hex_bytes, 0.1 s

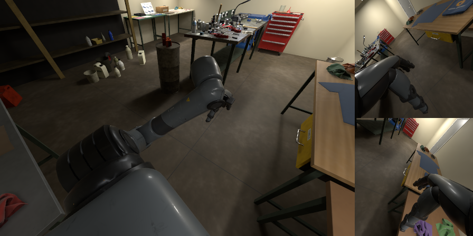R 459 295 84, 0 100 0, 75 0 66, 96, tips 17 -13 122, 29 106 123, 6 107 125, -18 107 121. L 164 358 380, 0 100 0, -75 0 -66, 96, tips 17 13 122, 29 -106 123, 6 -107 125, -18 -107 121. Base. Head 49 46. Camera 628, 0 72 70, 100 0 0

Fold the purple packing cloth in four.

800800800800800800000800800800800800800800800800800800800800800800800800800000800800800800800800800800800800800800955800800800800
